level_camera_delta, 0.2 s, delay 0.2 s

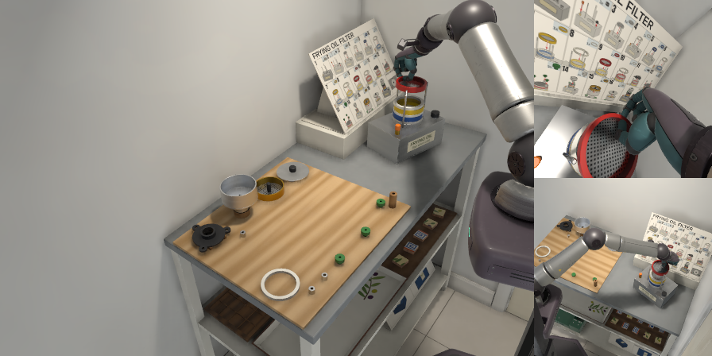R 415 672 1441, 0 100 0, -38 0 92, 0, tips 18 36 106, 19 53 108, 7 45 63, -10 43 56, -22 42 51. Base. Camera 1769, -5 59 81, 100 8 0

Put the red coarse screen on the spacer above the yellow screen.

R500553499500500500501t501505497i500496497m500500500r500500500l501499500 B500500500
